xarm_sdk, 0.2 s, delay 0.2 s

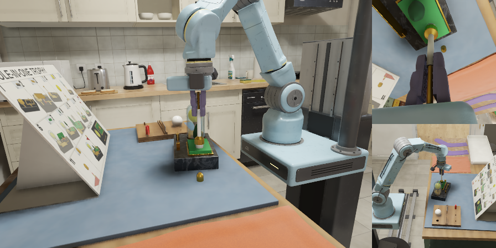R 482 223 152, 0 2 -100, -87 49 1, 8. Base. Camera 669 757 279, -26 -93 -27, -96 28 -4
arm.set_servo_cartesian([481.6, 222.7, 151.9, 179.4, 1.1, -119.3])
arm.set_gripper_position(100)
base.move(0.0, 0.0, 0.0)

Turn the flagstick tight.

arm.set_servo_cartesian([482.3, 223.6, 153.9, 178.7, 0.8, -150.0])
arm.set_gripper_position(0)
